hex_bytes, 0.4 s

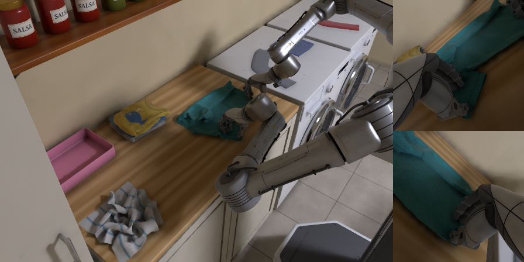R 254 898 1224, -6 100 4, -85 -7 52, 24, tips 16 32 133, 24 70 135, 6 73 135, -11 70 132. L 147 897 998, -4 100 3, 71 5 -71, 35, tips 14 -25 134, 25 -76 136, 6 -76 135, -12 -77 131. Base. Camera 915, 0 67 75, 100 0 0

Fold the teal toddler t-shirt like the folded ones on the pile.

80680B8078097FB7F1FFF80F8B47C97F47877DF8007B37F68007D28008027F1809800800800FF08216A379C7F38C47CC80085B7E3800839800800800800
